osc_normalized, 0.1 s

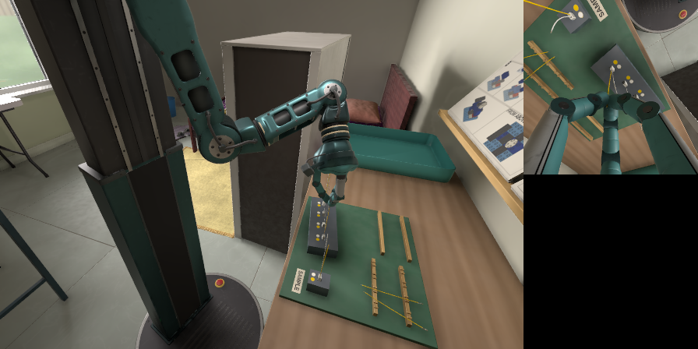R 355 220 186, 7 1 -100, -67 74 -4, 0, tips 0 -11 152, 3 2 152, -4 2 153. Base. Camera 485 -271 572, -47 68 -55, 82 58 2

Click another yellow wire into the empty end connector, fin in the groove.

[0.004, -0.005, -0.004, 0.000, 0.000, 0.000, 1.00, 0.000, 0.000, 0.000, 0.000, 0.000, 0.000, 0.000, 0.000, 0.000, 0.000, 0.000, 0.000]
